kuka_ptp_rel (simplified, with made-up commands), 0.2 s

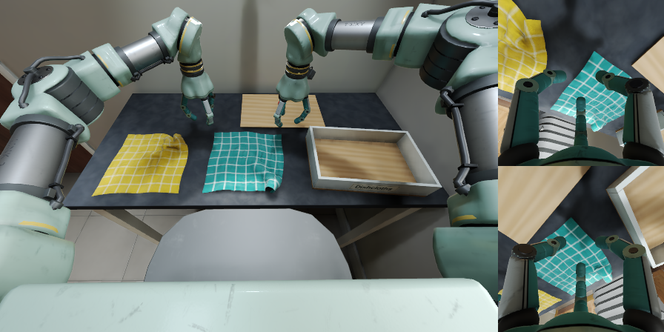R joints 107 22 -113 77 -99 93 7, 580 -133 881, 0 0 -100, -96 -27 0, 52, tips 0 -34 147, 29 17 147, -29 17 147. L joints 91 23 -83 73 -133 120 -19, 595 146 880, -1 0 -100, 89 -46 -1, 52, tips 0 34 147, 29 -17 146, -29 -17 146. Torso joints 253. Base. Camera 100 -1 1279, 58 -1 -81, -1 -100 0

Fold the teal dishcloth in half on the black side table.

R: PTP_REL {A1 -0.13, A2 -0.16, A3 -0.09, A4 -0.63, A5 0.22, A6 0.24, A7 -0.94}
R: GRIP(52.4)
L: PTP_REL {A1 -0.01, A2 -0.08, A3 0.04, A4 0.08, A5 -0.15, A6 -0.23, A7 0.17}
L: GRIP(51.7)
